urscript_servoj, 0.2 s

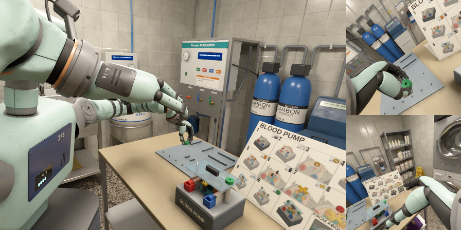R joints 79 98 -15 134 -102 78 -89, 374 -155 438, 22 80 -56, 96 -29 -4, 81, tips 13 -10 103, 18 89 104, 3 90 105. L joints 44 79 -22 126 95 -122 135, 476 344 160, 11 -11 -99, -72 -69 0, 18, tips 12 -24 104, 20 -54 105, 4 -54 106. Torso joints 227. Base. Camera 402 -474 516, 1 96 -28, 100 0 5
servoj([1.3842, 1.7028, -0.2564, 2.3401, -1.7754, 1.3535, -1.5569]) # right
rq_move(0) # right
set_thumb([0.013, -0.010, 0.103]) # right
set_index([0.018, 0.089, 0.104]) # right
set_middle([0.003, 0.090, 0.105]) # right
servoj([0.7741, 1.3759, -0.3895, 2.2016, 1.6645, -2.1300, 2.3646]) # left
rq_move(199) # left
set_thumb([0.012, -0.024, 0.104]) # left
set_index([0.020, -0.054, 0.105]) # left
set_middle([0.004, -0.054, 0.106]) # left
set_torso([0.227])
set_base([0.000, 0.000, 0.0000])

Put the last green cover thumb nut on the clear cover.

servoj([1.3773, 1.7051, -0.2535, 2.3416, -1.7731, 1.3478, -1.5555]) # right
servoj([0.9838, 1.2815, -0.5352, 2.2056, 1.7642, -2.2768, 2.5081]) # left
rq_move(245) # left
set_thumb([0.012, -0.039, 0.099]) # left
set_index([0.019, -0.048, 0.103]) # left
set_middle([0.004, -0.046, 0.102]) # left
set_base([0.000, 0.000, -0.0005])
